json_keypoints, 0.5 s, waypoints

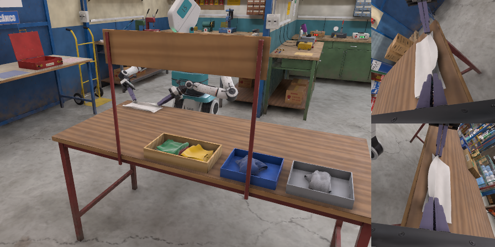R 404 -282 833, 42 73 -54, 78 2 63, 2. L 400 -52 831, 44 -72 -54, -78 0 -63, 3. Base. Camera 2050 1099 1523, -80 -45 -39, -49 87 0
{"right": {"points": [354.0, -369.0, 898.0, 395.8, -282.0, 825.8, 412.8, -281.5, 839.6]}, "left": {"points": [347.8, 34.1, 896.6, 391.3, -51.8, 824.2, 409.3, -51.8, 838.6]}, "base": [0.0, 0.0, 0.000]}

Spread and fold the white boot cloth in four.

{"right": {"points": [354.0, -369.0, 894.0, 394.7, -282.0, 820.9, 413.9, -281.5, 836.5]}, "left": {"points": [347.8, 34.1, 892.7, 390.6, -51.8, 819.6, 410.0, -51.8, 835.1]}, "base": [-0.2, 0.0, 0.000]}
